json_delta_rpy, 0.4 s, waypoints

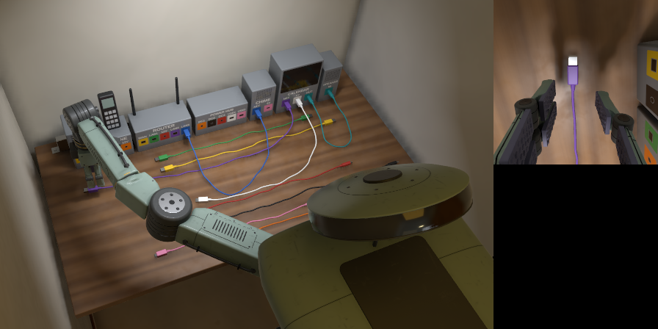R 799 396 868, 0 3 -100, 99 -15 0, 44. Base. Camera -181 417 2123, 54 -28 -79, -39 -92 6

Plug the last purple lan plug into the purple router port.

{"arm": {"position": {"x": -1.2, "y": 5.6, "z": -5.3}, "rotation": {"roll": 0.2, "pitch": -0.4, "yaw": 1.2}}}
